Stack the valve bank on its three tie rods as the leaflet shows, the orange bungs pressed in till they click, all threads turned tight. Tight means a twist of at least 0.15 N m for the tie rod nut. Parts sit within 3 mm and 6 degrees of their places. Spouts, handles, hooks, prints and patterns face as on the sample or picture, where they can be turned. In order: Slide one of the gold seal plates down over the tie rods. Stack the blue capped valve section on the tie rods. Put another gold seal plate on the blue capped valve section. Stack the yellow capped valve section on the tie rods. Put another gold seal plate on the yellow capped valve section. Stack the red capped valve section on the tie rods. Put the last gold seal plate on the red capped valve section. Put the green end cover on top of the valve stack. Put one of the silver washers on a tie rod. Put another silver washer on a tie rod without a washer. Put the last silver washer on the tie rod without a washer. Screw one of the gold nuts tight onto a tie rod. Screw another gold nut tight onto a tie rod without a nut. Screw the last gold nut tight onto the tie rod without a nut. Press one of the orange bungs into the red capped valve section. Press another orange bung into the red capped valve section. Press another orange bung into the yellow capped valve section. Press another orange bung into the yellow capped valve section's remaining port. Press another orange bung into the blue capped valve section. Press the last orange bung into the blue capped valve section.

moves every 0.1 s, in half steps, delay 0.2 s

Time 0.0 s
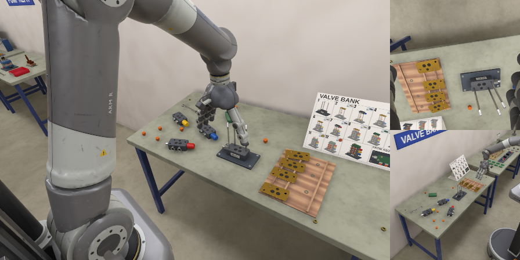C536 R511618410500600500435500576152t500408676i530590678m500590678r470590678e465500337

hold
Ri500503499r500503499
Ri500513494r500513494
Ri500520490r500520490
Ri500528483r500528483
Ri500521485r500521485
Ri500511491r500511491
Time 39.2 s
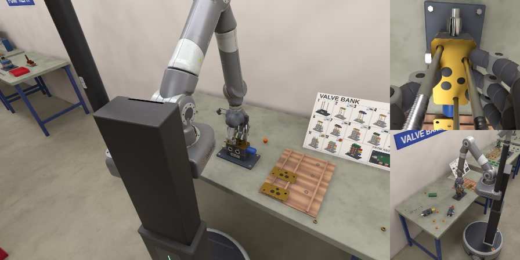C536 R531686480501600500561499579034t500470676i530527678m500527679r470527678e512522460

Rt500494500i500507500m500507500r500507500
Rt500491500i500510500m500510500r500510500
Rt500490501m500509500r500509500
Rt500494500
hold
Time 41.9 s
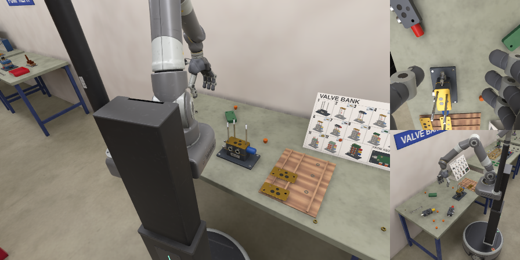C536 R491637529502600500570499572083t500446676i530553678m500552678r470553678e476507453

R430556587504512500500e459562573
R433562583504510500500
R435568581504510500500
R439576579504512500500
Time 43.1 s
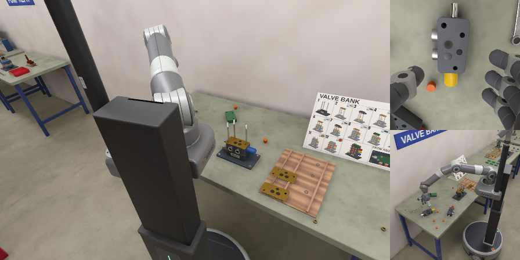C536 R451686578502600500585498552083t500446676i530553678m500552678r470553678e454562495

R504508500502500500500
hold
R502500500
hold
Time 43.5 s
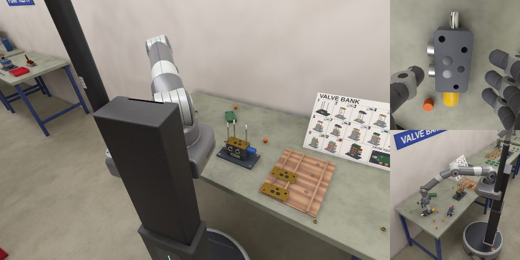C536 R450695579502600501585498552083t500446676i530553678m500552678r470553678e454570497

hold
hold
R502498500
hold
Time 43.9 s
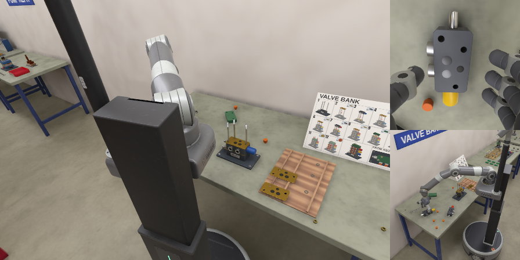C536 R450695579502600501585497552083t500446676i530553678m500552678r470553678e454570497

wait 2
R498518500t500505500i500495500m500495500r500495500
R498536498
R498544498t500505500i500495500m500495500r500495500
R498538498t500505500i500495500m500495500r500495500
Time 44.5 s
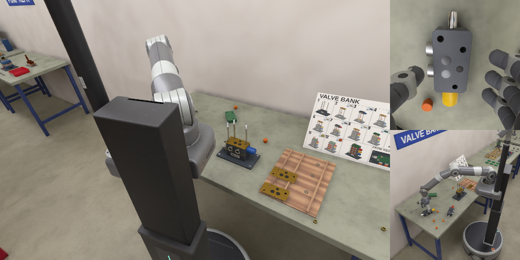C536 R450696579502600501585497552082t500446676i530552678m500552678r470552678e454571498

R500526500t500505500i500495500m500495500r500495500
R500514500t500505500i500495500m500495500r500495500
R500508500t500505500i500495500m500495500r500495500
Rt500505500i500495500m500495500r500495500
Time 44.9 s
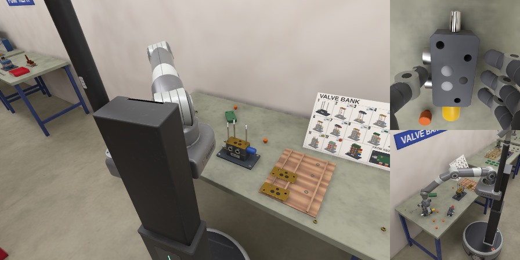C536 R449704579503600501585497552070t500452676i530545678m500545678r470545678e454577499

Rt500505500i500495500m500495500r500495500
R502498500t500501500i500495500m500495500r500495500
Rt500499500i500495500m500495500r500495500
Rt500499500i500495500m500495500r500495500
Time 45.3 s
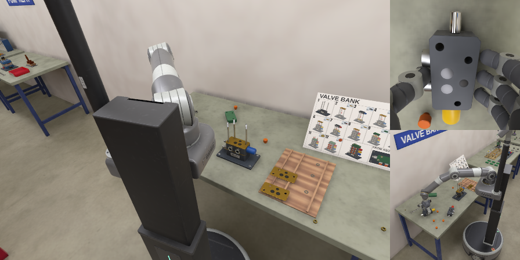C536 R449705579502600501585497552060t500456676i530540678m500540678r470540678e454578499

Ri500495500m500494500r500495500
Rt500501500i500499500m500499500r500499500
Rt500513498i500496499m500495499r500495499
Rt500525494i500490497m500490497r500490497
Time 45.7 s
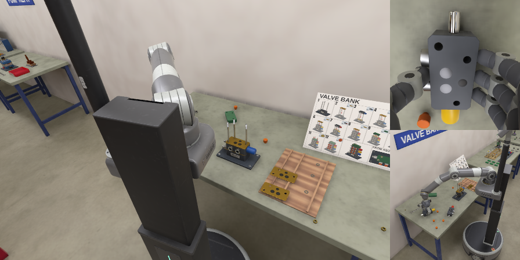C536 R450705579502600501585497552057t500455676i530535678m500535679r470535678e454578499

Rt500532491i500485496m500484496r500485496
Rr500484496
Rt500531491i500484496m500483496r500483496
hold
hold
R498498498
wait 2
R500498500
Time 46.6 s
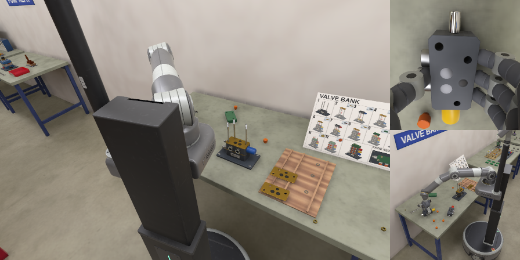C536 R450705579503600501585497552053t500458675i530534678m500534678r470535678e454578499

hold
R500492500
R502484500
R502470500
R502450500
R508430490
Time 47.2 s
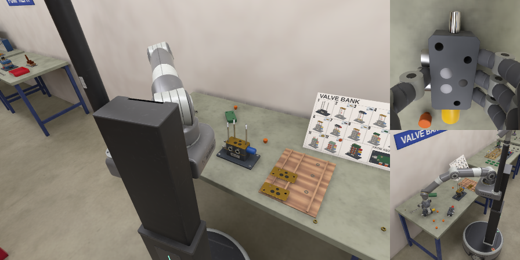C536 R449705579503600501585497552053t500458675i530534678m500534678r470535678e454577499

R522408472500498500500
R537404455500494500500
R549412443500492500500
R555424433498492500500
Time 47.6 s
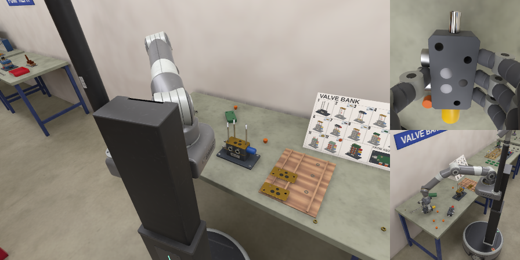C536 R452692576502600502585497553053t500458675i530534678m500534678r470535678e455563496

R561430427498492500500
R567434419498490500500
R571436415496490500500
R571440415496490500500
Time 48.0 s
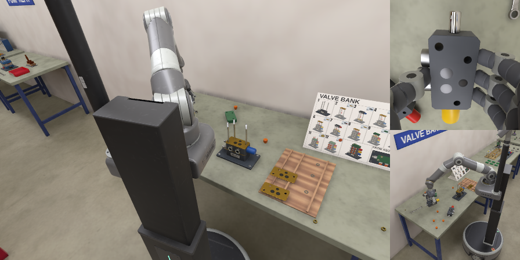C536 R463676562502600503582497558053t500458675i530534678m500534678r470535678e461540487

R570446413498490500500
R572450411498490498500
R574452411498490498500
R574454411498490500500
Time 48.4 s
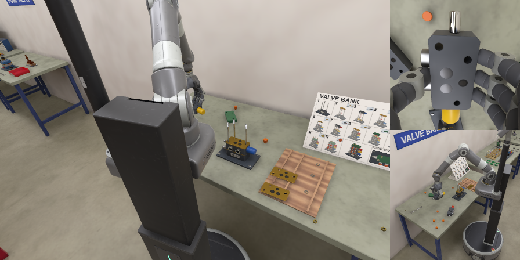C536 R479664543502600503577497564053t500458675i530534678m500534678r470535678e471523474

R574456411496490500500
R574458411496490500500
R574460411498490500500
R576464409498490498500
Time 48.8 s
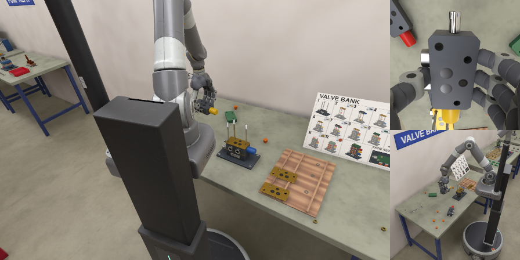C536 R495655524502600503572497570053t500458675i530534678m500534678r470535678e479511459

R576466407498492498500
R574468409498492500500
R576472409498490500500
R576480409498492500500
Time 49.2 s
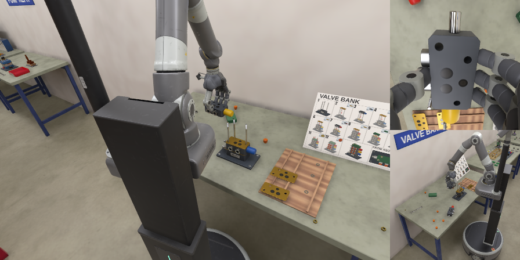C536 R512648503502600503566496575053t500458675i530534678m500534678r470534678e485503444

R572488413498496500500
R555494433
R529502463
R510504488496500498500
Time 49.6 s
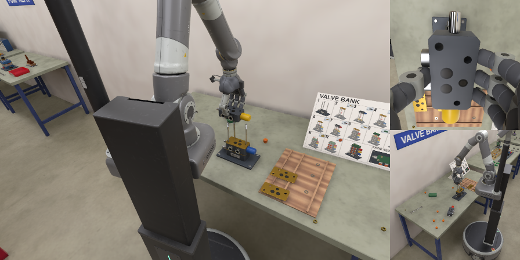C536 R528645483501600503562497579053t500458675i530534678m500534678r470534678e489499432

hold
hold
hold
R500494498
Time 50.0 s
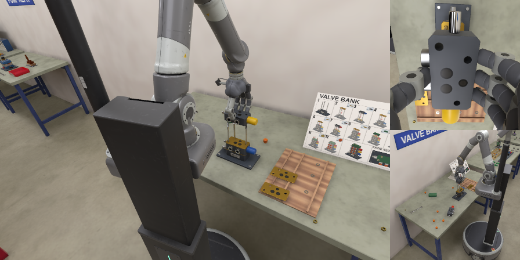C536 R533646478502600502561497579053t500458675i530534678m500534678r470534678e491499431

hold
hold
hold
R498496500
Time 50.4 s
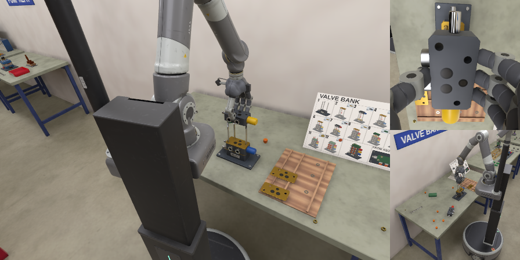C536 R533646478502600502561497579053t500458675i530534678m500534678r470534678e491499432

hold
hold
R500492498
hold
R500498498
